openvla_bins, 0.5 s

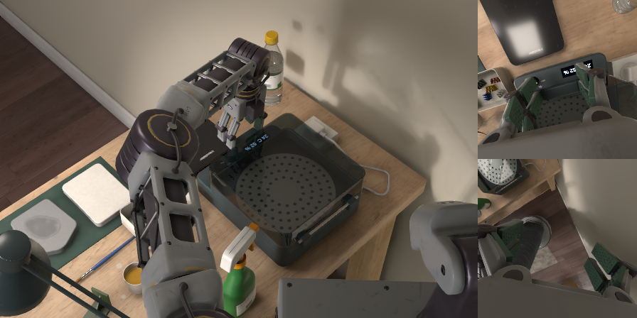R 486 -77 1125, 1 64 77, 100 2 -3, 112. L 4 -66 1594, -6 56 82, 75 -52 41, 70. Camera 2197, -1 -64 -77

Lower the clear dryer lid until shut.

127 127 129 128 128 128 255 128 129 129 127 128 128 209
